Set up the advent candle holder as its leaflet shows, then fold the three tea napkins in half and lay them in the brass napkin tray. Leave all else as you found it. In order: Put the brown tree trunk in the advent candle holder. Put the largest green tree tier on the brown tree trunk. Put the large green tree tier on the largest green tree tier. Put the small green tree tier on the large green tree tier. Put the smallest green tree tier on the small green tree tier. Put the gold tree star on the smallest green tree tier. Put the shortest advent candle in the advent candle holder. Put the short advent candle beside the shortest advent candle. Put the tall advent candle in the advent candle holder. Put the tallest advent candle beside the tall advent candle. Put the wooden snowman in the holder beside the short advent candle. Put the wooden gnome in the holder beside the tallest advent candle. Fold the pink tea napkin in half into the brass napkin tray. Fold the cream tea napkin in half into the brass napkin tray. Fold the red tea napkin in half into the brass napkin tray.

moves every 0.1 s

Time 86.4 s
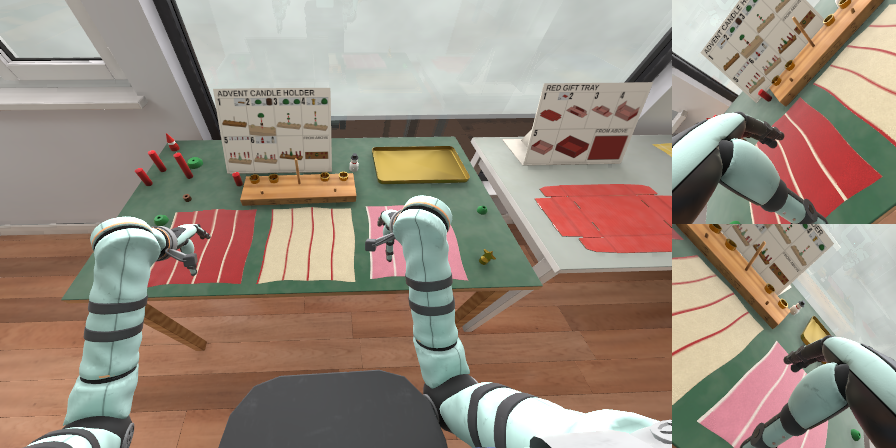C551 R533621337500600500495500600080t513490603i518589604m503590605e551623259 L423627332500600500505500400081t513510603i518411604m503410605e415620246 E497547

R501499499 L501498499
R501498499
Re495504504 Le499505504
Re492508506 Le499509506
Re492508505 Le499509506
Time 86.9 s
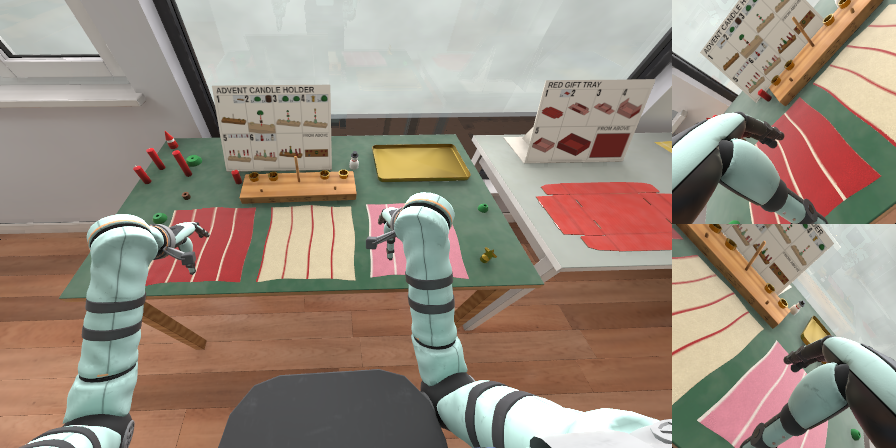C551 R533619336500600500495500600080t513490603i518589604m503590605e549622260 L423625331500600500505500400081t513510603i518411604m503410605e415620247 E497547

R500498500 L500498500
hold
hold
hold
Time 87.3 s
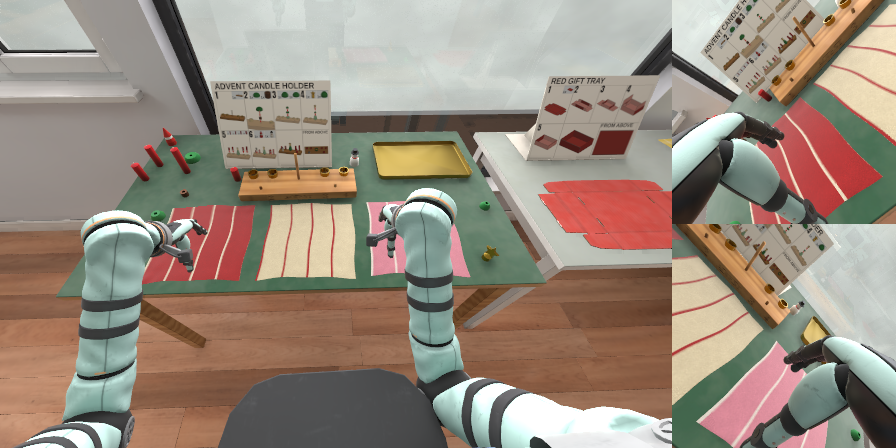C552 R533617336500600500495500600080t513490603i518589604m503590605e548622260 L423623330500600500505500400081t513510603i518411604m503410605e415620246 E497547

hold
R502499500 L500498499
R506499503e509502505 L496498497500499500500
R511500506500501500500e519502510 L491499493501498499500
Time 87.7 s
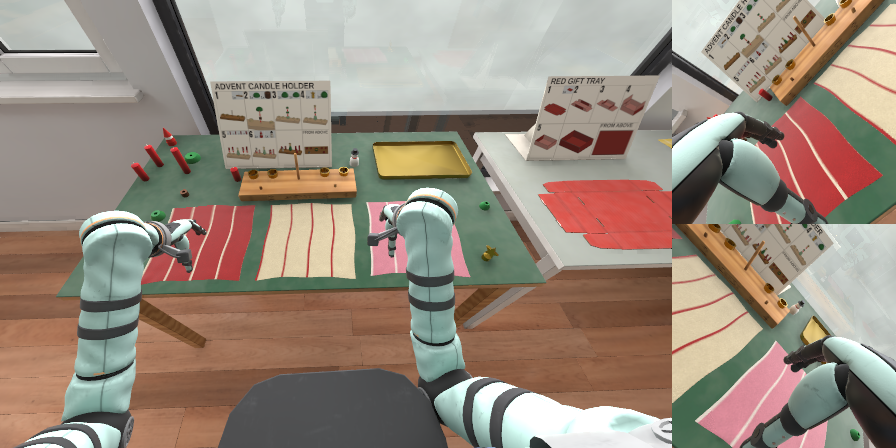C552 R534617336500600500495500600080t513490603i518589604m503590605e550622261 L422623330500600500505500400081t513510603i518411604m503410605e415620246 E497547

R517500511500503500500e528500514 L485499490501497498500
R522500515500503500500e536497517 L479499487501495497500
R528500519500503501500e546493518 L474500484501494497500
R534501523501504501500e551489519 L470500481501494497500
